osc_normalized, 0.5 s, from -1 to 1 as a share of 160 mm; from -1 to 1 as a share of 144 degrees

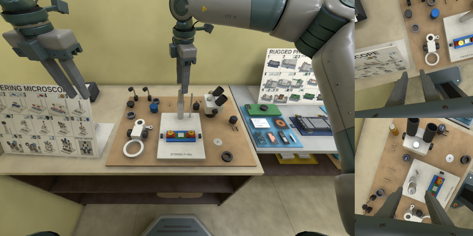R 607 -18 233, 0 0 -100, -97 -24 0, 60. L 467 298 299, 0 0 -100, -11 -99 0, 32. Base. Head 0 48. Camera 135 2 561, 67 0 -74, 0 -100 0

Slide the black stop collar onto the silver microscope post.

[-0.517, -0.475, 0.009, 0.001, 0.000, 0.002, 0.06, 0.000, -0.002, 0.001, 0.000, 0.000, 0.000, 0.49, 0.000, 0.000, 0.000, 0.000, 0.000]
